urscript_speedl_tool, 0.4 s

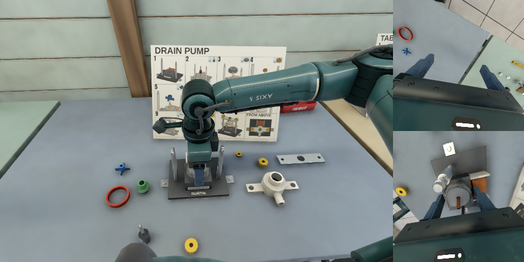R 3 405 307, 0 100 0, -7 0 100, 70. L -436 251 180, 0 100 0, -96 0 -27, 110. Base. Head -16 42. Camera 1265, 0 67 75, 100 0 0

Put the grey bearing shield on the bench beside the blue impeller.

speedl(in_tool([0.000, -0.001, 0.000, 0.00, 0.00, 0.00]), a=5) # right
rq_move(198) # right
speedl(in_tool([0.000, 0.000, 0.000, 0.00, 0.00, 0.00]), a=5) # left
rq_move(0) # left
set_base([0.000, 0.000, 0.000])
set_head([0.00, 0.00])
